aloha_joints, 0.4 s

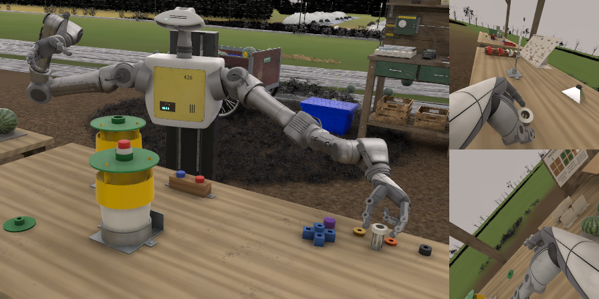R joints 10 73 56 134 -102 91 -59, 430 -372 1132, 75 62 -25, 58 -79 -21, 104, tips 9 -10 133, 25 112 135, 7 113 135, -11 113 131. L joints 51 55 -13 42 51 -43 60, 825 711 839, 65 -35 -68, -48 -88 0, 31, tips 13 -18 134, 16 -83 135, 7 -47 80, -11 -44 72. Torso joints 529. Base. Camera 1828 487 1348, -93 -16 -33, -18 98 5
[0.885, 0.965, -0.227, 0.736, 0.887, -0.746, 1.051, 0.30, 0.013, -0.018, 0.134, 0.016, -0.083, 0.135, 0.007, -0.047, 0.080, -0.011, -0.044, 0.072, 0.173, 1.280, 0.973, 2.341, -1.780, 1.592, -1.022, 1.00, 0.009, -0.010, 0.133, 0.025, 0.112, 0.135, 0.007, 0.113, 0.135, -0.011, 0.113, 0.131, 0.529, 0.000, 0.000, 0.000]

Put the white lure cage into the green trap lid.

[0.885, 0.967, -0.225, 0.734, 0.892, -0.746, 1.045, 0.29, 0.013, -0.019, 0.134, 0.016, -0.083, 0.135, 0.006, -0.047, 0.080, -0.011, -0.044, 0.072, 0.173, 1.280, 0.973, 2.341, -1.780, 1.592, -1.022, 1.00, 0.009, -0.010, 0.133, 0.025, 0.112, 0.135, 0.007, 0.113, 0.135, -0.011, 0.113, 0.131, 0.529, 0.000, 0.000, 0.000]
